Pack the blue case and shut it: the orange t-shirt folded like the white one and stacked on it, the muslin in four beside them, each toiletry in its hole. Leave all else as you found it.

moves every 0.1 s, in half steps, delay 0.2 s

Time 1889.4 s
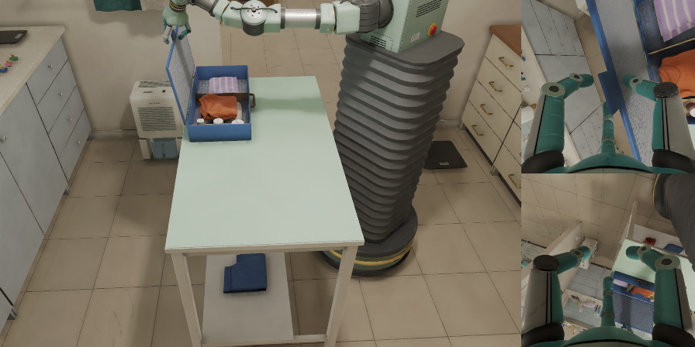C542 R612664735468593517475509404060t500462647i533519647m467519647e686636759 L410670643468587536594525523049t500532647i528484647m472484647e493635598

Lt500494500i495503500m505503500
Lt500494500i495503500m505503500
Lt500494500i495503500m505503500
Lt500494500i495503500m505503500
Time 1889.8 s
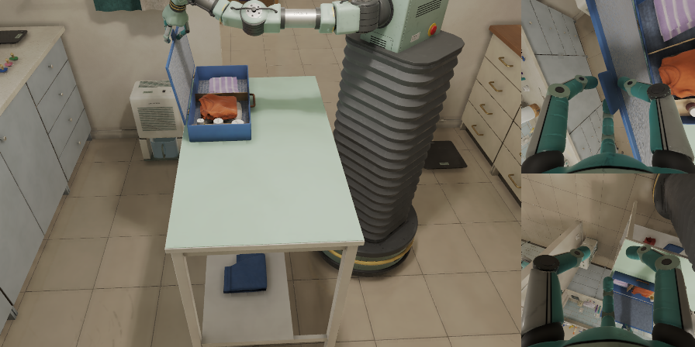C542 R612664735468593517475509404060t500462647i533519647m467519647e686636759 L410670643468587536594525524033t500524647i522487647m478487647e493635598

Lt500499500i495503500m505503500
Lt500500499i495503500m505503500
Li495503500m505503500
Li495503499m505503499
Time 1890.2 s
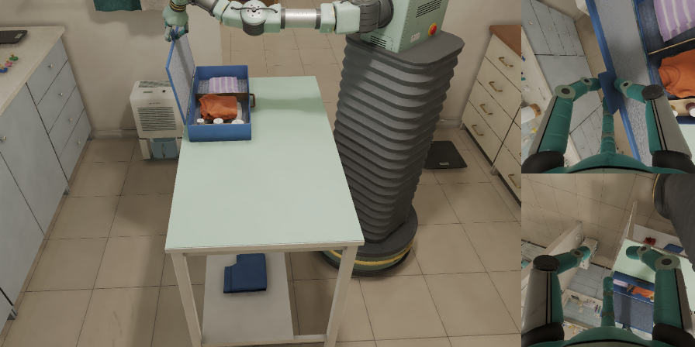C542 R612664735468593517475509404060t500462647i533519647m467519647e686636759 L410670643468587536594525523022t500519648i516491647m484491647e493635598

Li495503500m505503500
Li495503500m505503500
Li495503500m505503500
Li495503500m505503500
